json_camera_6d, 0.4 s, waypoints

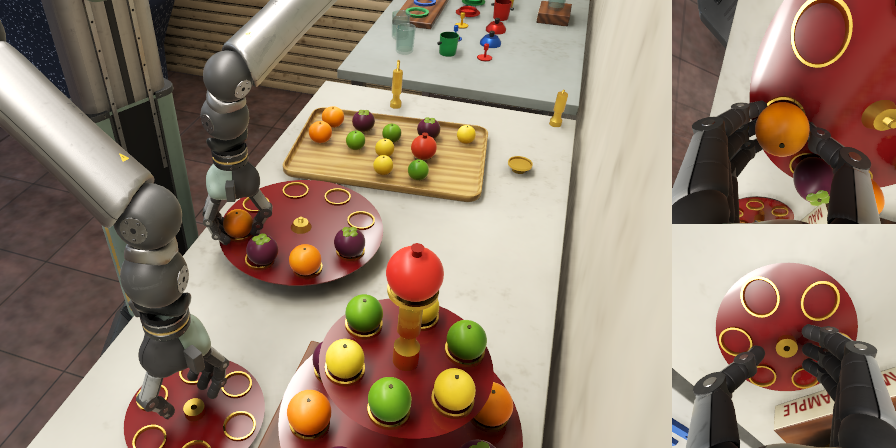R -214 241 877, 0 77 63, 67 -47 58, 43, tips 0 -32 145, 23 29 146, 0 29 146, -23 29 146. L -178 8 1136, 0 78 63, 100 -3 4, 41, tips 0 28 145, 23 -27 146, 0 -30 147, -23 -23 146. Base. Camera 1585, 0 -78 -63
{"right": {"position": [-0.214, 0.241, 0.877], "rotation": [-0.747, -0.421, 0.515, 0.665, -0.473, 0.578], "gripper": 0.043, "thumb": [0.000, -0.032, 0.145], "index": [0.023, 0.029, 0.146], "middle": [0.000, 0.029, 0.146], "ring": [-0.023, 0.029, 0.146]}, "left": {"position": [-0.178, 0.008, 1.136], "rotation": [-0.049, -0.626, 0.778, 0.999, -0.030, 0.038], "gripper": 0.041, "thumb": [0.000, 0.028, 0.145], "index": [0.023, -0.027, 0.146], "middle": [0.000, -0.030, 0.147], "ring": [-0.023, -0.023, 0.146]}, "base": [0.000, 0.000, 0.000]}

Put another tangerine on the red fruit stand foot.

{"right": {"position": [-0.214, 0.241, 0.877], "rotation": [-0.747, -0.421, 0.515, 0.665, -0.472, 0.579], "gripper": 0.043, "thumb": [0.000, -0.031, 0.145], "index": [0.023, 0.029, 0.147], "middle": [0.000, 0.029, 0.147], "ring": [-0.023, 0.029, 0.147]}, "left": {"position": [-0.177, 0.009, 1.137], "rotation": [-0.058, -0.626, 0.777, 0.998, -0.036, 0.045], "gripper": 0.044, "thumb": [0.000, 0.029, 0.145], "index": [0.023, -0.029, 0.146], "middle": [0.000, -0.033, 0.146], "ring": [-0.023, -0.025, 0.146]}, "base": [0.000, 0.000, 0.000]}
